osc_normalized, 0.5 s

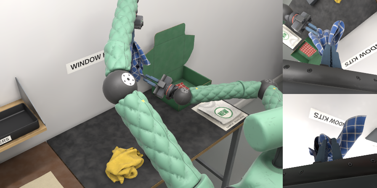R 842 -93 333, 92 34 20, -15 78 -61, 12. L 883 -33 550, 0 0 -100, 82 58 0, 2. Base. Camera -197 761 1223, 63 -50 -59, -63 -78 -2

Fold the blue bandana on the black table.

[0.002, -0.002, -0.005, -0.003, -0.010, 0.000, 0.96, 0.000, 0.000, 0.000, 0.000, 0.000, 0.000, 1.00, 0.000, 0.000, 0.000]
